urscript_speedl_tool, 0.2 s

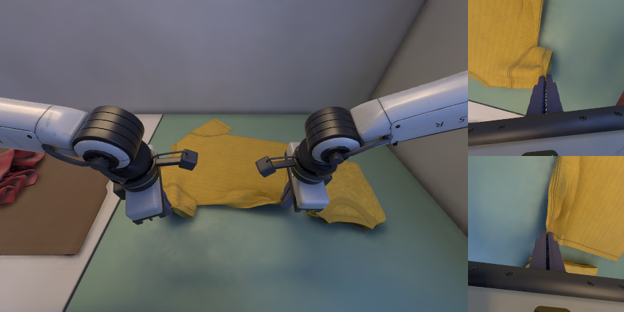R 135 412 247, 0 98 19, 0 -19 98, 3. L -163 398 218, -5 98 17, 31 17 -93, 3. Base. Head 3 45. Camera 1260, 0 71 71, 100 0 0

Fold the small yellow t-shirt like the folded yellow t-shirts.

speedl(in_tool([0.001, -0.037, 0.022, -0.04, 0.00, 0.00]), a=5) # right
rq_move(253) # right
speedl(in_tool([-0.034, 0.088, 0.040, -0.01, -0.02, -0.27]), a=5) # left
rq_move(254) # left
set_base([0.000, 0.000, 0.00])
set_head([0.00, 0.00])
